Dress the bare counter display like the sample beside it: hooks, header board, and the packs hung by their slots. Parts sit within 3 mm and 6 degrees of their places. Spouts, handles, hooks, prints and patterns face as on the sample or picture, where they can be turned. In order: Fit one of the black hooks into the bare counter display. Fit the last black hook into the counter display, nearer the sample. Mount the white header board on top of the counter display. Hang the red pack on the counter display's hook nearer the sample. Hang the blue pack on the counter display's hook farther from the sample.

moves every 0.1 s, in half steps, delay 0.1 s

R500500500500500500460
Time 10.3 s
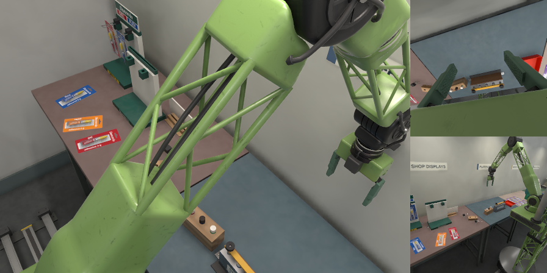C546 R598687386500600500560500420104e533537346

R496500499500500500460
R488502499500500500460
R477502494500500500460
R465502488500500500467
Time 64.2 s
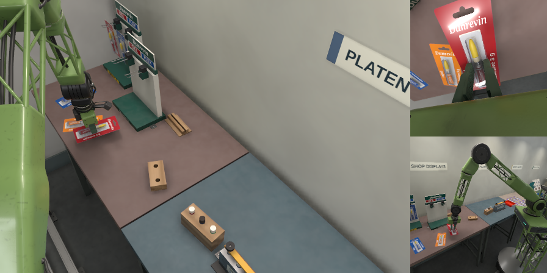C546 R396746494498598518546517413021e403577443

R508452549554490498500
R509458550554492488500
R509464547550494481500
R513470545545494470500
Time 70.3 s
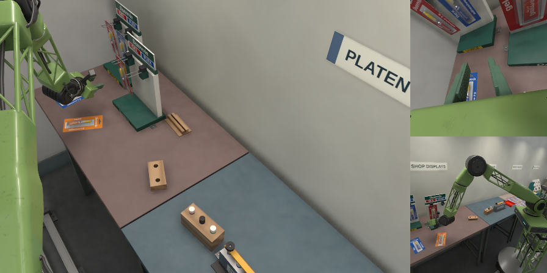C546 R391730550524551582577541452038e387594449

R454518510468484536500
R453518509463486533500
R453518509459488528500
R452518511457490524500
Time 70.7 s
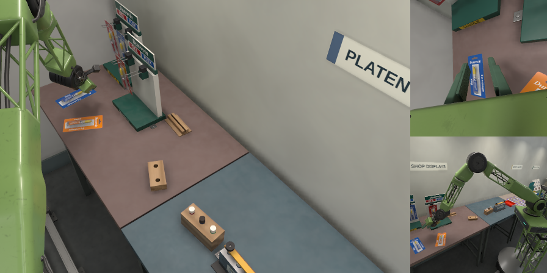C546 R381734552500573568570548448038e392590449

R452518511455490520500
R448518508454490517500
R444516511455490513500
R443518512458492505500
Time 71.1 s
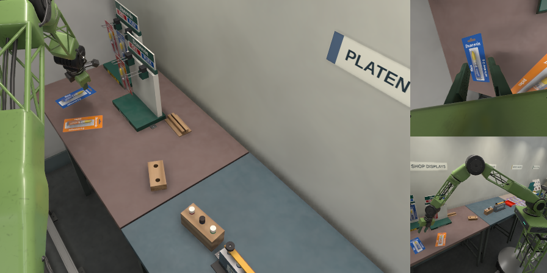C546 R369739553484592535569536437038e394597452

R448520513459494496500
R454524510460496487500
R463528509466500482500
R472530505476504479500
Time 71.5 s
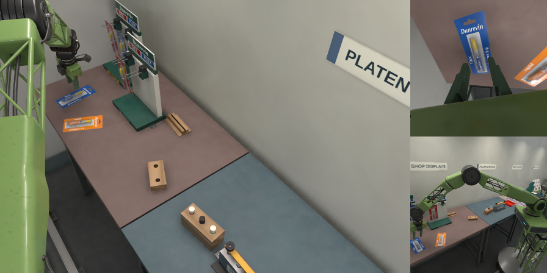C546 R359744556491599507572511431038e386616458

R482530505484504482500
R491532503
R497532501
R498522499
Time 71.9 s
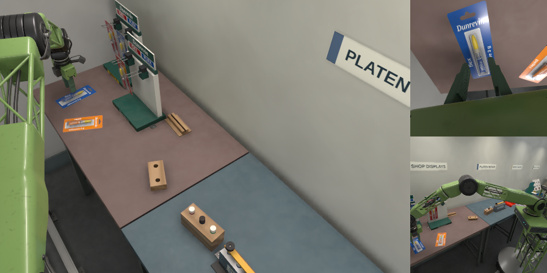C546 R356750557500600500571500430038e381627460

R500514500
R500510500
R500506500
hold
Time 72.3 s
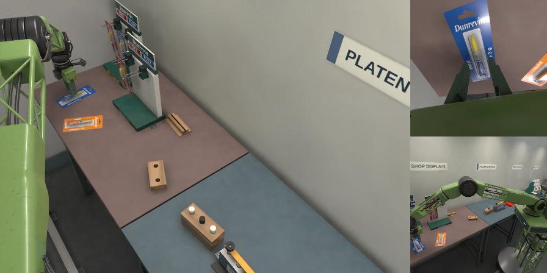C546 R356753556500600500571500430038e381629461

hold
hold
R500506500500500500494
R500516500
R500526500
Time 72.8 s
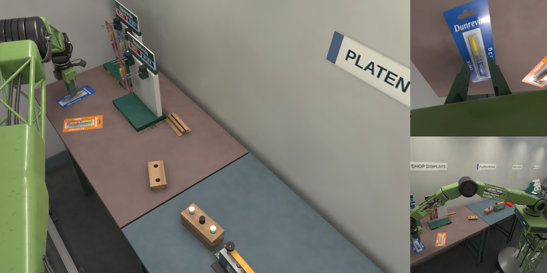C546 R356755556500600500571500430032e381630461

R500530500
R500526500
R500518500
R500510500
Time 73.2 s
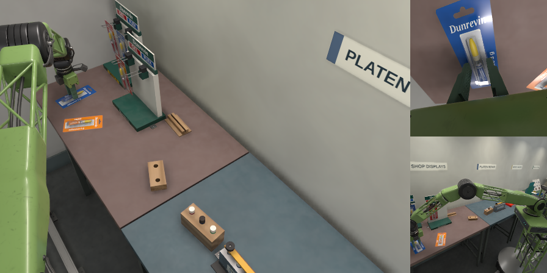C546 R356760556500600500571500430032e381634462

hold
R500500500500500500488
hold
hold
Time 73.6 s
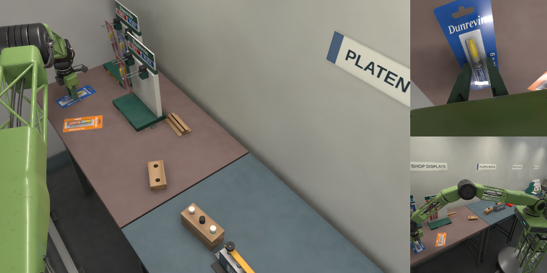C546 R356760556500600500571500430029e381635462

hold
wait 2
R500490500
R501476498
R506456495503500502500
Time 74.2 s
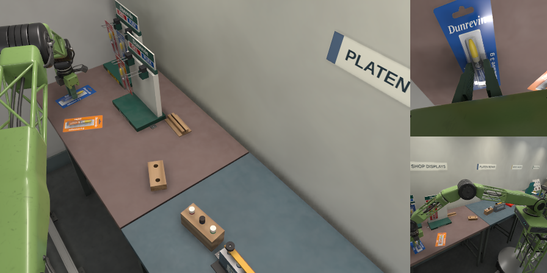C546 R356760556500600500571500430021e381634462

R514444490507500507500
R528442483514500515500
R540450474523502520500
R549458471530506520500
